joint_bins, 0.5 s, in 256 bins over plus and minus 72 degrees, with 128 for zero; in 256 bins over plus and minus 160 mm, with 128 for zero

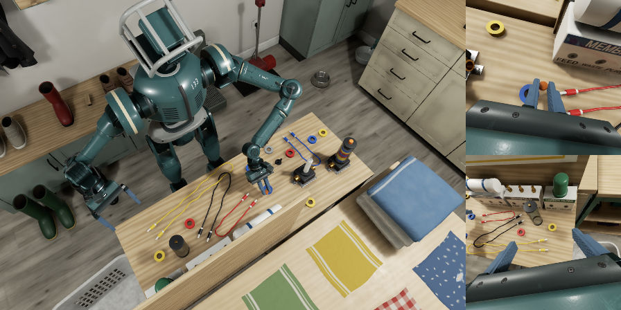R joints -8 52 45 132 -102 98 0, 365 -395 268, 61 21 -76, 32 -95 0, 110. L joints 78 39 -108 110 -151 63 91, 518 138 52, 64 -3 -77, -5 -100 0, 17. Torso joints 486. Base. Camera 862 -261 1264, -42 27 -87, 57 82 -1

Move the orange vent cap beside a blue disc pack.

128 128 128 128 128 128 128 255 129 135 125 112 133 104 112 33 128 128 128 128
